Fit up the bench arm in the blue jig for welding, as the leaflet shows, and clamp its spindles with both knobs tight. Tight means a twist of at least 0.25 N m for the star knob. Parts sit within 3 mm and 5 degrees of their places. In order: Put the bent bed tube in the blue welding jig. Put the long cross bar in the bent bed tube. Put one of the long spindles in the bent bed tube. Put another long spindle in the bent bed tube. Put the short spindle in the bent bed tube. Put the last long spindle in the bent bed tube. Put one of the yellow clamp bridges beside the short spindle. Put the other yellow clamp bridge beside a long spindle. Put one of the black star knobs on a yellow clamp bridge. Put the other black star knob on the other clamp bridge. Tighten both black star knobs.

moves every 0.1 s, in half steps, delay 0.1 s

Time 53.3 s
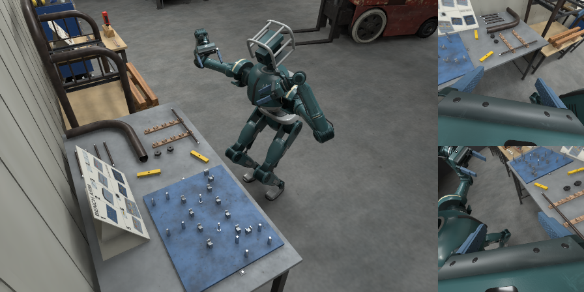C542 R488697651531552421405510469110e467731735 L546703568417555510518510598110e626732532

hold
R500496500 L500496500
R500484500e500484500 L500484500e500484500
R500470500e501468502 L500470500e503470501
R500456500e499458498 L500456500e498458501
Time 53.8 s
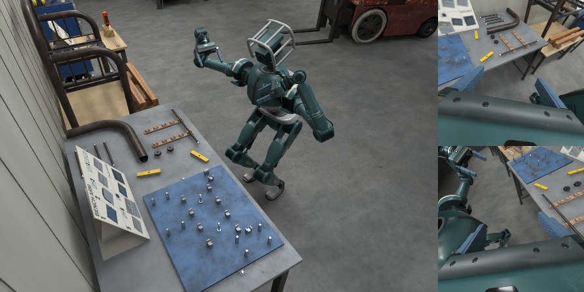C542 R488695651531552421405510469110e466730735 L546700568417555510518510598110e626731532

R500450500e492456488 L500450500e492454497
R500450500e494454492 L500450500e493452499
R500452500e499452498 L500452500e498452501
R500454500e500454500 L500454500e500454500
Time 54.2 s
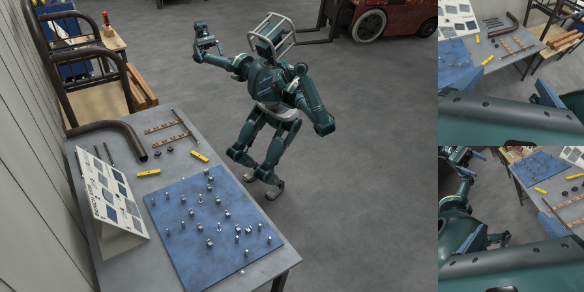C542 R488685651531552421405510469110e465721733 L546690568417555510518510598110e625721531

R500456500e500456500 L500456500e500456500
R500456500e501456502 L500456500e500456500
R500456500e501454502 L500456500e502454499
R500452500e500452500 L500452500e500452500
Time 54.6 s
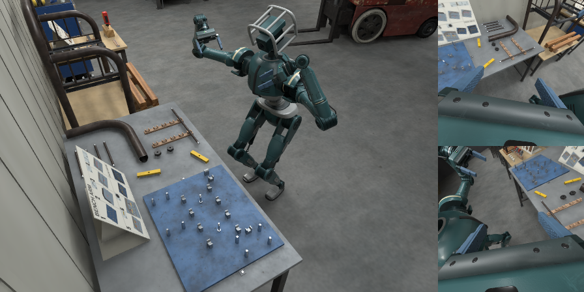C542 R488675651531552421405510469110e465712733 L546681568417555510518510598110e625712531

R500458500e502454505 L500458500e504456500
R500468500e509460516 L500468500e512464503
R500484500e508476514 L500484500e510480502
hold
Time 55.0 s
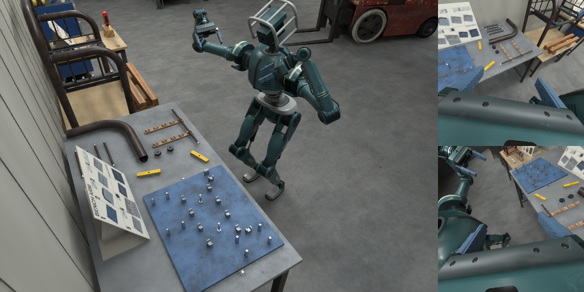C542 R488668651531553421405510469110e466702735 L546673568417555510518510598110e626703532

hold
hold
hold
hold
B502498499
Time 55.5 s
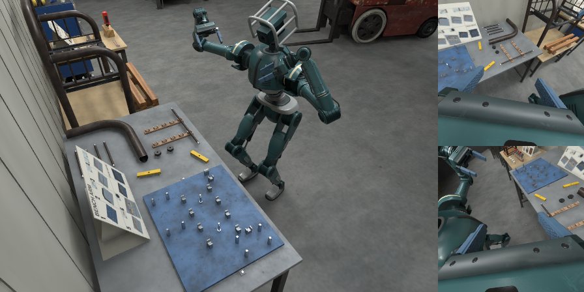C542 R488667651531552421405510469110e467701735 L546673568417555510518510598110e626702532

B506494498
B512489496
B517484494
B522479492
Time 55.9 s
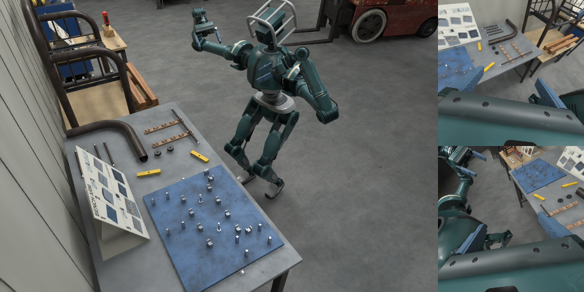C542 R485667651531553421405510470110e464701736 L543673568417555511519510598110e622702532

L498500501 B527474491
B531470490
B535467488
B537465487
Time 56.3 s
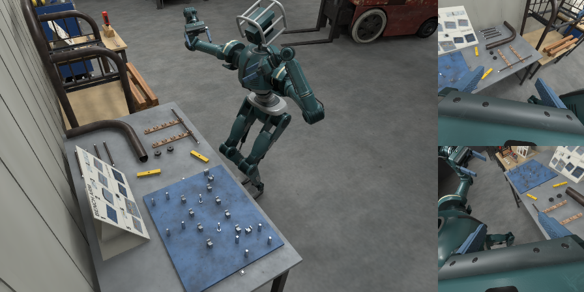C542 R472667654529553420404510472110e451701740 L528673569417555512521510597110e604702531

B539463486
B540462486
B541461486
B540462486
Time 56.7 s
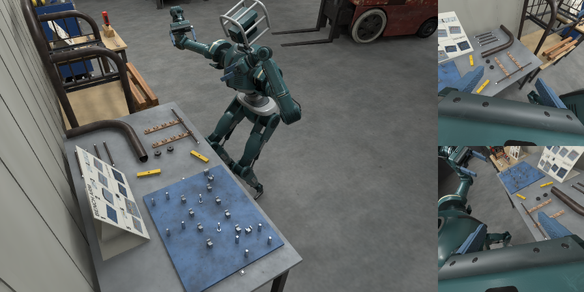C542 R447667660525552419403510476110e432701746 L500673573418555516525510596110e576702532

B539463486
B537465487
B534467488
B531470489
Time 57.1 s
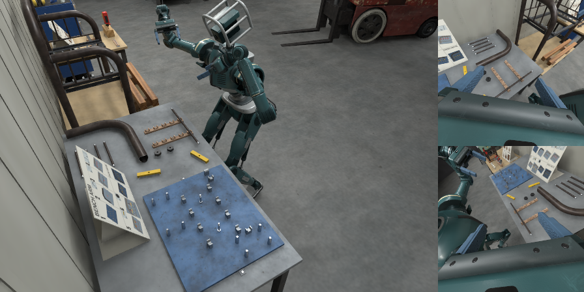C542 R425667667522552418403510480110e413701753 L473673577419555519529510595110e549702533

B527474491
B522479493
B517484494
B511490496
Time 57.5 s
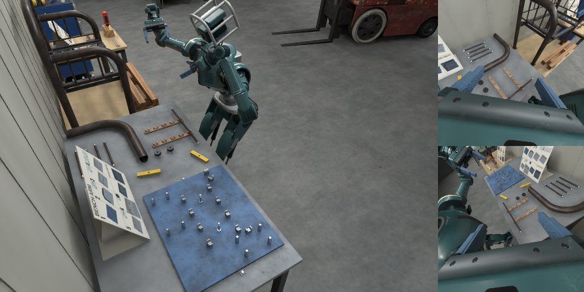C542 R410667671520552417402510483110e399701758 L456673581419555521532510594110e529702535

B506495498
hold
hold
hold
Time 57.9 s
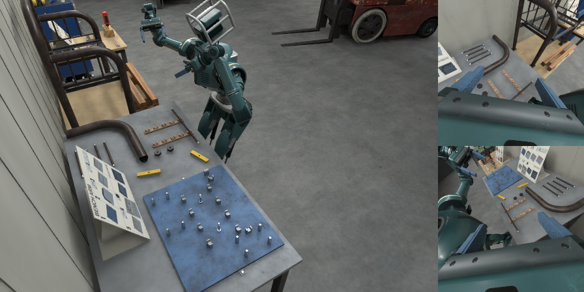C542 R405667673519552417402510484110e396701760 L450673582420555522533510594110e524702535

hold
R497502497500502500464 L497502499500500500464
R483514486503506501500 L486512498499504498500
R465528472503514503500 L472526495499508494500
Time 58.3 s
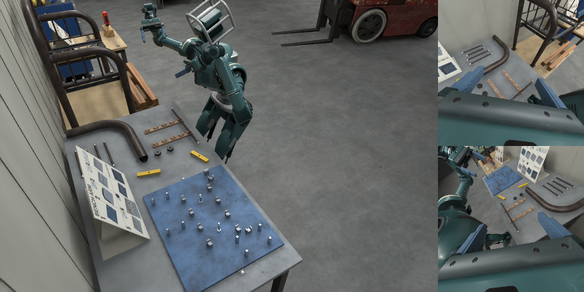C542 R405667673519552417402510484110e396701760 L450673582420555522532510594110e524702535

R445546454505522502500 L453544492499512492500
R431556443507528501500 L441554491498516490500
R424562437508532503500 L434560490498518490500
R422562438508532503500 L433562488497518488500
